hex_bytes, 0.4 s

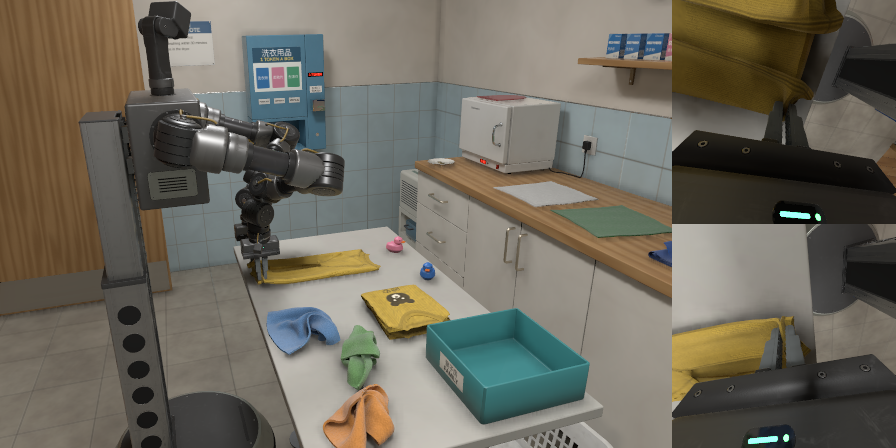R -243 695 1480, -2 100 7, -95 0 -31, 7. L -284 694 1609, 3 100 -7, -95 0 -30, 6. Base. Camera 1533, -1 34 94, 100 2 0

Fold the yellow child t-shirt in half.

7EA77D6BF7BE7ED805F2E81577B6BF7C18187FAF1F800800800
